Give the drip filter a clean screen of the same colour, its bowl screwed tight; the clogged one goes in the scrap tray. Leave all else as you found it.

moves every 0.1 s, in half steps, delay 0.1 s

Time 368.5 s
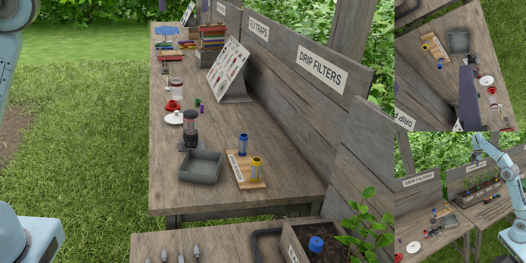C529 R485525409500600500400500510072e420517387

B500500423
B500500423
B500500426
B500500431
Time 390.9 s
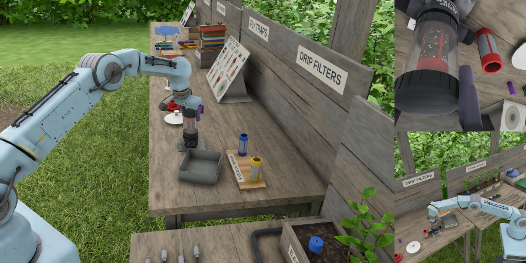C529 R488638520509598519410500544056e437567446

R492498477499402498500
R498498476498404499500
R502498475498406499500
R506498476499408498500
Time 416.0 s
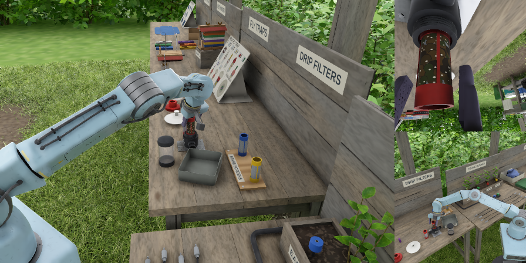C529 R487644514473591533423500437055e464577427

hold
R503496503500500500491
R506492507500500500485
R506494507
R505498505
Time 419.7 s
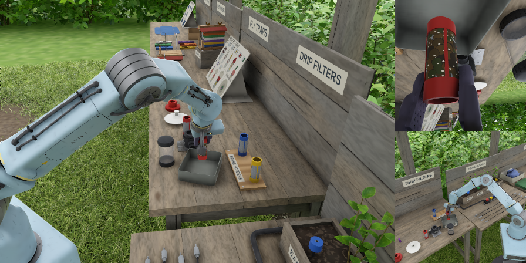C529 R500642476489591541404500473032e469555395

R500552500
R500540500
R500524500
R500512500502500499522
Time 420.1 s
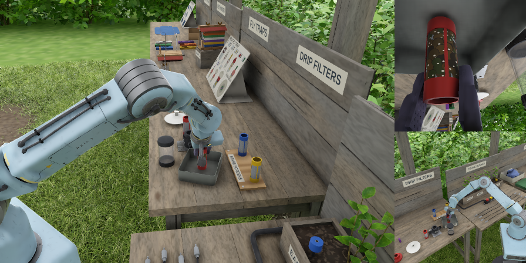C529 R500653476489591541404500473032e472560397

hold
hold
R498500501
hold
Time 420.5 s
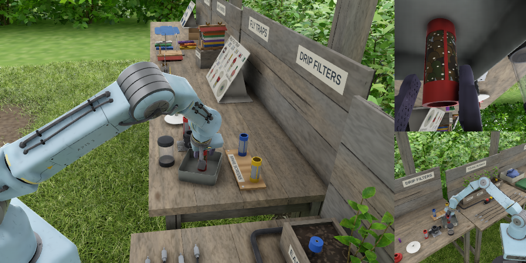C529 R500655476489590541404500473052e473561397

hold
hold
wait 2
R498496499
R495492497
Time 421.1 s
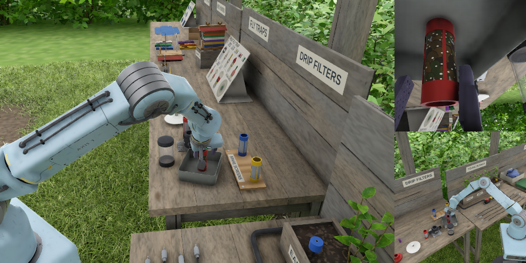C529 R500655476489590541404500473054e473561397

R491476496
R489462499
R490450509500502500500
R490450525498506501500
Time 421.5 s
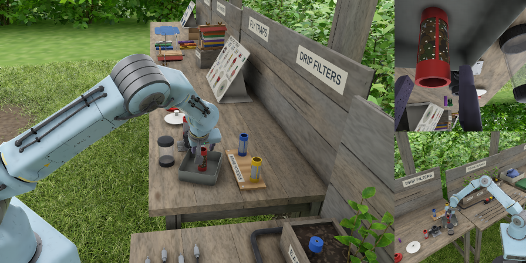C529 R498647477489590542403501474054e470556396

R482464550498512501500
R474482573500518500503
R471494591500520500500
R471500599500522500505
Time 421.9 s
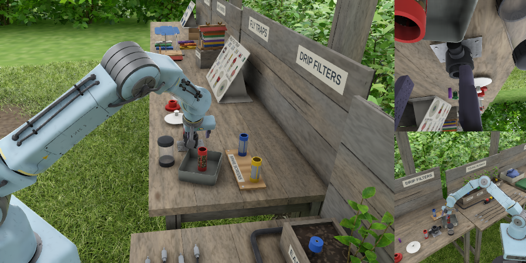C529 R493642489493591542401500484054e465553403

R469506600502524499500
R467506600502526499506
R467504602500524500500
R467504602499524498503
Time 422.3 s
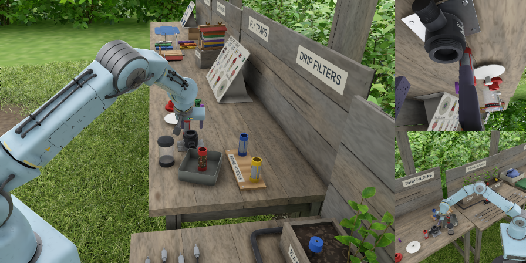C529 R486643511501590543400500502060e456556422

R471504593499524498500
R474502581502520499500
R483504560502514499500
R490502538500508500500
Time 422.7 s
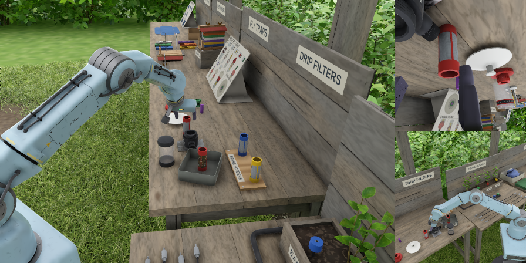C529 R480644531508590542402500519061e444566442

R496500518500504500500
R499500504
hold
hold
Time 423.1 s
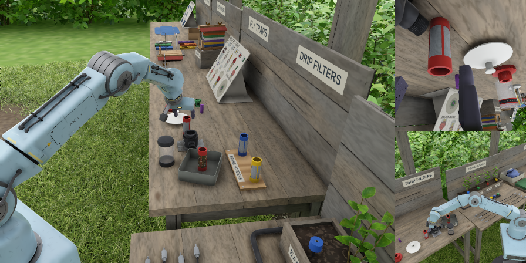C529 R479644534509591542402500521061e443568443

R504504507
R509508516500500500495
R513518525
R515524533500500500493
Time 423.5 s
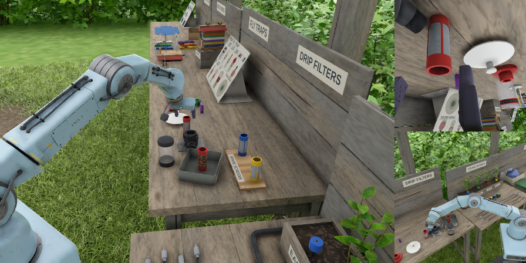C529 R481645536509590542402500521058e443570445

R513534532
R509538525499500498493
R510532514
R512526507500500500495
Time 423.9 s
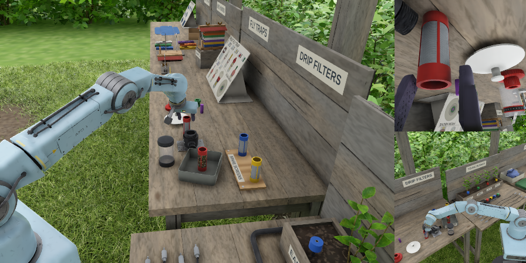C529 R483652542509591541402501521047e443584450

R511518501
R508508500500500500460
R504502499500500500460
R502500499500500500463
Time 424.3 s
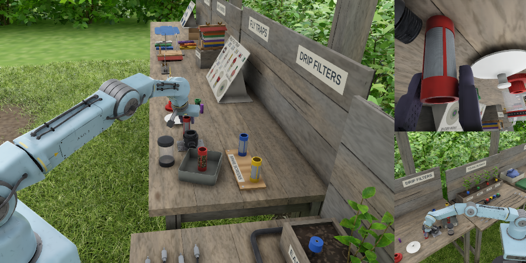C529 R485655543509591541402500521032e443590451

R502500499
hold
hold
hold
R500492500
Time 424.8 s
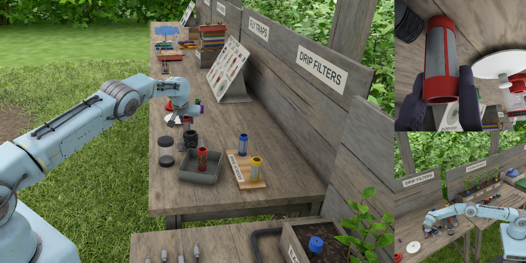C529 R485655542509591541402500521032e443590451

R500480500
R500462500
R499448498
R499438490500492500500
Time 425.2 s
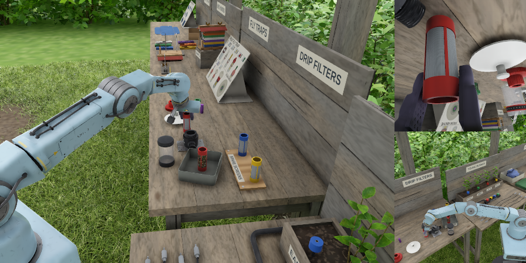C529 R485649543509591541402500521032e443588451

R501438479500480500500
R504446462500464500500
R504456445500446500500
R509466431499434502500
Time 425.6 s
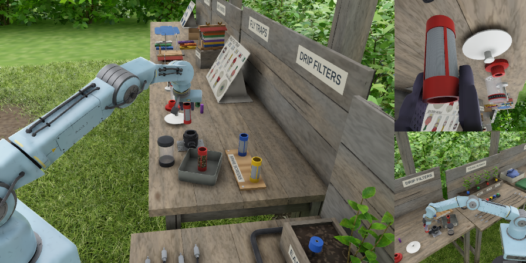C529 R486637536501591542400501500032e446577445

R509474425499428502500
R510486429500432500500
R510496437500440500500
R506512455499456502500
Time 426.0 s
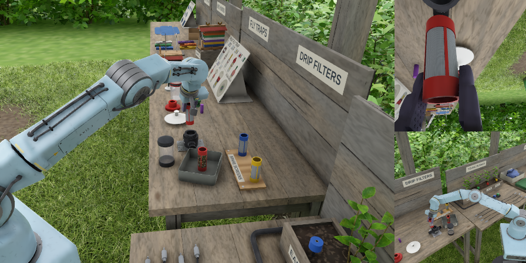C529 R488632521480591537413501451032e456571434

R505522472498474501500
R503524487500488500500
R501518496
R500512500
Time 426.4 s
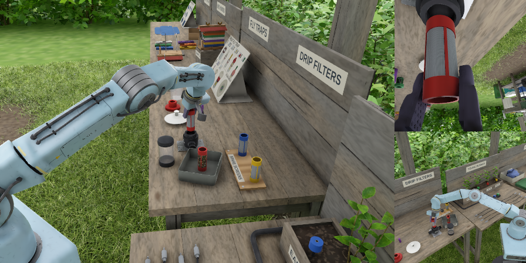C529 R489636515473591533423500437032e460573431

hold
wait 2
R501502502
R501506502
R500514500
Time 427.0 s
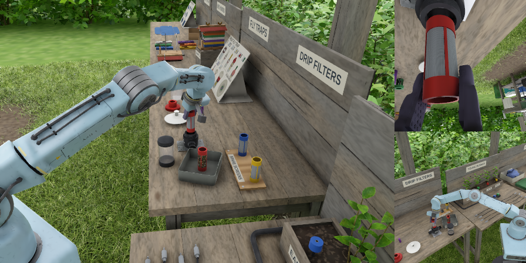C529 R489637516473591533423500437032e460574431

R500518500
R500520500
R500520500
R500516500
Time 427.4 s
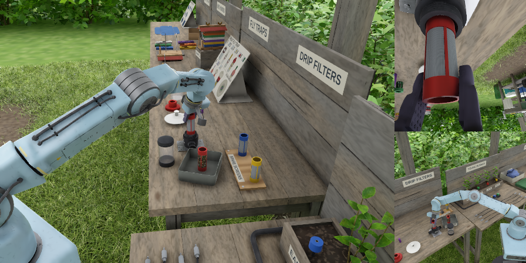C529 R489641516473591533423500437032e461576431

R500510500
R500504500
hold
hold
R500504500498500499522
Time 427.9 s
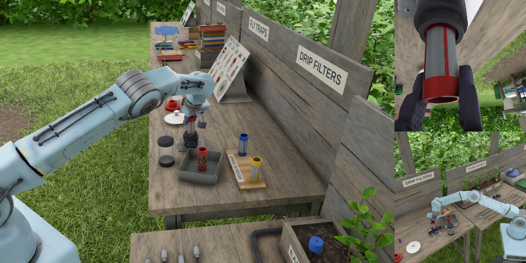C529 R489643516473590533423500437032e461577431

hold
hold
hold
hold
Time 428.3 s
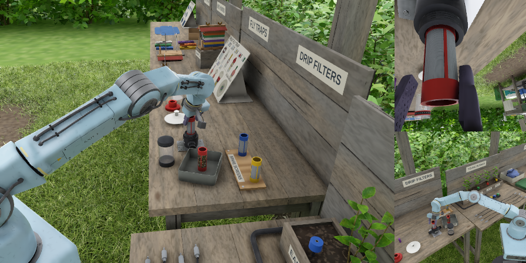C529 R489643516474591532423500437054e461577431

hold
R498498499
R495496497
R495486495
R492470494
